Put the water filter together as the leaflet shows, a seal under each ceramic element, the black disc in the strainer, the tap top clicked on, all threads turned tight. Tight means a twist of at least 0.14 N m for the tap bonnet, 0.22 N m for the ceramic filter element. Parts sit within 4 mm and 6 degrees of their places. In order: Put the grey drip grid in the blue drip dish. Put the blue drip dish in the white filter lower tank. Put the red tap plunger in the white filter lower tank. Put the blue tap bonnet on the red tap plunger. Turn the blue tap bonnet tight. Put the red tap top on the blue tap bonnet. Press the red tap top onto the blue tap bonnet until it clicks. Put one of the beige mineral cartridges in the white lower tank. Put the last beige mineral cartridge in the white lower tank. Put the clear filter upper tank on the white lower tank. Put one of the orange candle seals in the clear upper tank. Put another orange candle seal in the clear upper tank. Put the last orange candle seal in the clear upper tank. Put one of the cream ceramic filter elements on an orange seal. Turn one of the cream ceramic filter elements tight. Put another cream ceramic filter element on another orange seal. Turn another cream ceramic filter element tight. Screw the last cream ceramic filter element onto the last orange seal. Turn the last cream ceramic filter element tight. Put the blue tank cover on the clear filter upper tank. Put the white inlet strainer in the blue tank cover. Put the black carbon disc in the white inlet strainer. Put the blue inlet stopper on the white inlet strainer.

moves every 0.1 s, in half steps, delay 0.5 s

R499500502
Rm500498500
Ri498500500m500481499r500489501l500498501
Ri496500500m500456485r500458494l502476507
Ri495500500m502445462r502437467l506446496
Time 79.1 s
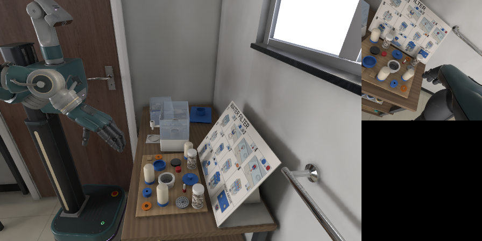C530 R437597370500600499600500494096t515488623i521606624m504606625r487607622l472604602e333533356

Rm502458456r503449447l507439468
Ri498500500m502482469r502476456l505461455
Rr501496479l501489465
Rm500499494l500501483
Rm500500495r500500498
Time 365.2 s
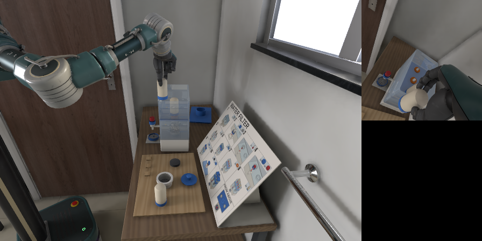C530 R481565445499600499511501599033t515523624i524570625m506571625r490542556l478542551e423546369

R508556536
R500566506
R499560498
R496556499
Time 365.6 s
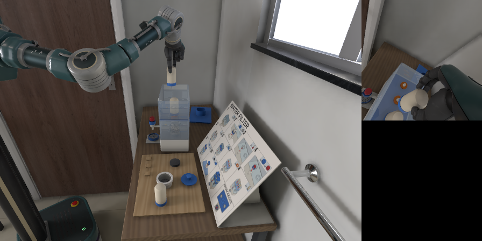C530 R488564467499600499511501599033t515523624i524570625m506571625r490542556l478542551e431545394

R496556501
R496556501
R496552499
R496544499
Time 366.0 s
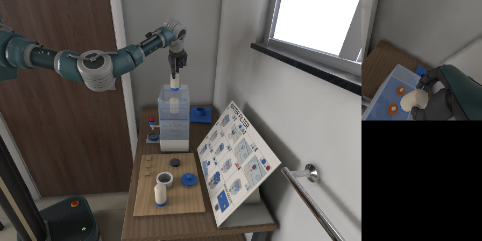C530 R489576471499600499511501599033t515523624i524570625m506571625r490542556l478542551e430550397

R496532501
R498516501
hold
R496498501t502517497r500501499
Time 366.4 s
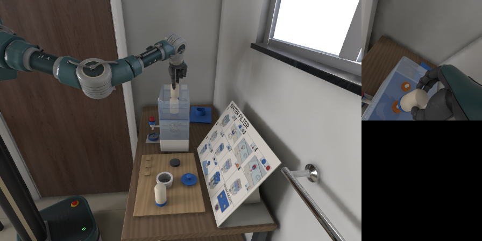C530 R489589471499600499511501599033t515523624i524570625m506571625r490542556l478542551e429555396

hold
hold
R496498499
R496500499498500499500e502492501
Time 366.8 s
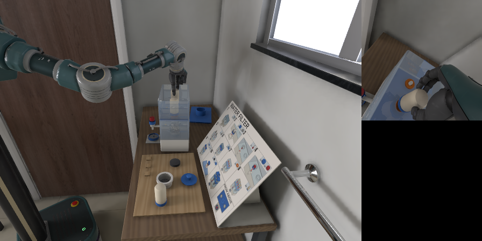C530 R490593472499600499511501599033t515523624i524570625m506571625r490542556l478542551e428557397

R496504501
R496506501
R494510498
R496508499
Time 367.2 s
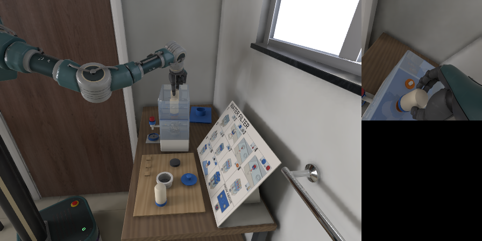C530 R489593472500600499511501599033t515523624i524571625m506571625r490543555l478542551e428557396

R496506499
R496506501
R498504501
hold
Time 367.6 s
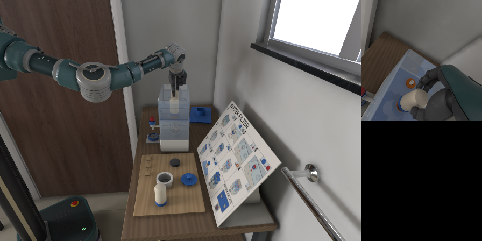C530 R489595471500600498511502599033t515523624i524571625m506571625r490543555l478542551e428557396

R496498501
hold
hold
hold
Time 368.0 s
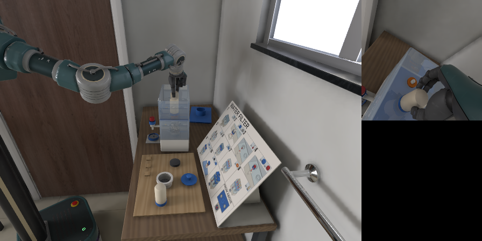C530 R489596471500600498511502599033t515523624i524571625m506571625r490543555l478542551e428557396

hold
hold
R498498501502518501500
R498498501502538499500t501515496i499492499m500493498
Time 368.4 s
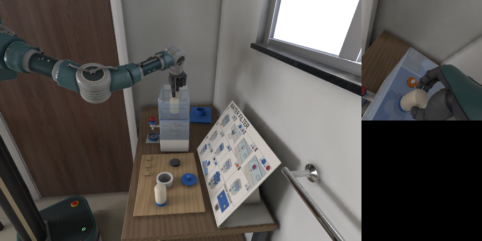C530 R489596471500600498511502599033t515523624i524571625m506571625r490543555l478542551e428557396

R498500499501560498500i499493499m500494498
R498500499501576498500t501514497
R498500501501586498500
R498500501500590500500t502513497
R498500501500594500500
R498500501500600500500
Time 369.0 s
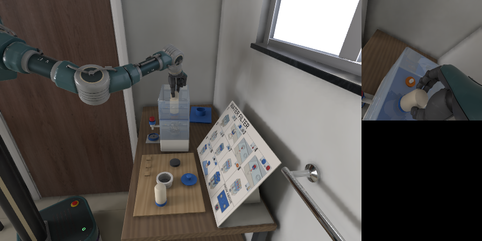C530 R489596471500600499535501594033t515523624i524571626m506571625r490543555l478542551e426559391

R498498499501604498500
R500498500501606498500
R500498500498606499500
R498498499498602499500e504496599
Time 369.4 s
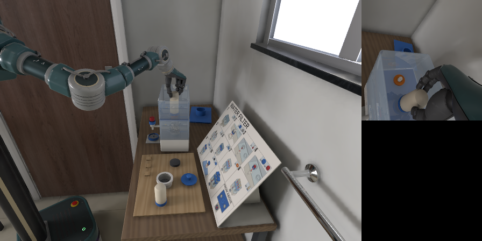C530 R489596471500600499579501561033t515523624i524571626m506571625r490543555l478542551e425560389

R496498499498586499500i499495499m500495499
R496498499498560499500t501510498i499496499m500496499
R496498499499512502500t501504500i500499500m500499500
R498498499499464502500t500499500i500501500m500500499
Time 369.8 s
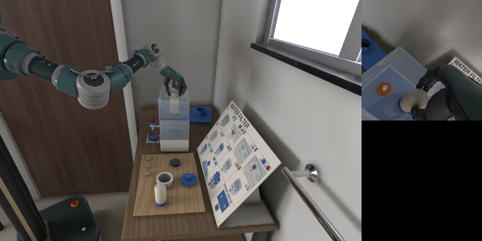C530 R490596471500600500598500480034t515522624i524570625m506570625r490543555l478542551e426564404

R496500499500422500500t500498500i500501500m500501500
R496500499500394500500t499498500i500502500m500502500e500498400
R496500499500382500500t499498500i500503500m500503500
R496498501500380500500
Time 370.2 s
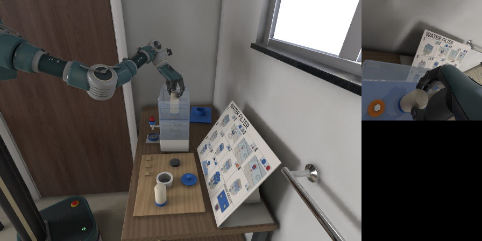C530 R489596472501600499581499441034t515522624i524571626m506571625r490543555l478542551e426563415

R495498503502386501500i500503500m500502500r500499501l500499501
R495496503502394501500r500499502e502474457
R496498501502400501500r500499505l500499504
R498496499502404501500t500502500i500498500m500499500r500498509l501498508
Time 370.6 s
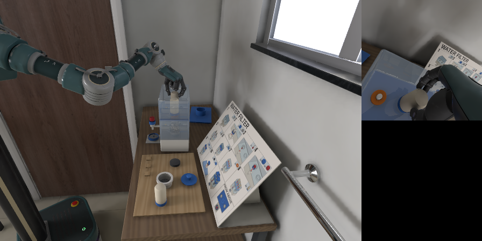C530 R490596471500600499600500497039t515519624i524572626m506572625r490543555l478542551e426562397

R498496501504416501500t500506500i500494500m500496500r500499508
R497496503504434499500
R495498503502474499500t500501500i500498500m500499500
R496496501500518500500t500504499i500498499
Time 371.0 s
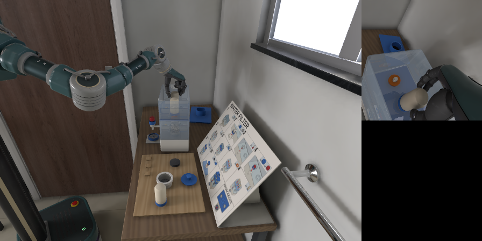C530 R489596471500600498571502570042t515518624i524576626m506575625r490542557l478541552e426558388

R496498499500554500500t500510498i499497499m500498499r500500497l500500498
R498498499500578500500t501513497i499495498m500495498
R498498501500592500500i499494499r500500497l501500497
R498498501500598500500t502512498i499492499m500493499r500500497
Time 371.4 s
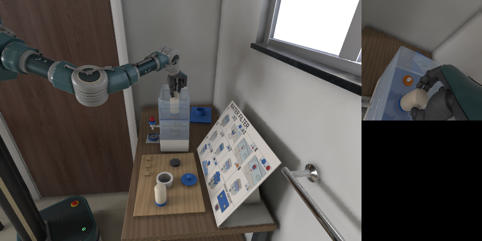C530 R489596471500600499525501597036t515521625i524572626m506572625r490540566l479539559e427557392

R499498502501604498500l501501498
R499498502501612498500r500500497l500500498
R498498499500618500500m500495498r500500497l500500498
R498498499498622499500
